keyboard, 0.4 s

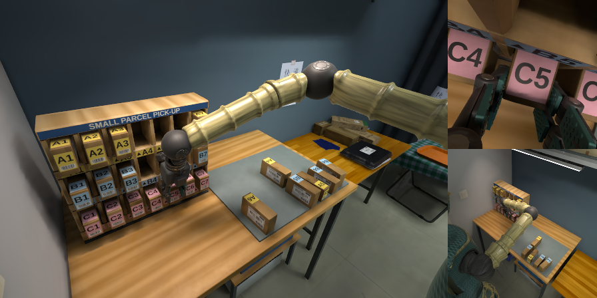R -155 537 588, -15 97 21, 82 0 58, 42. Base. Camera 649, 2 51 86, 100 -4 0

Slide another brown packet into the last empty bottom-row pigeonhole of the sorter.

> w1 z15
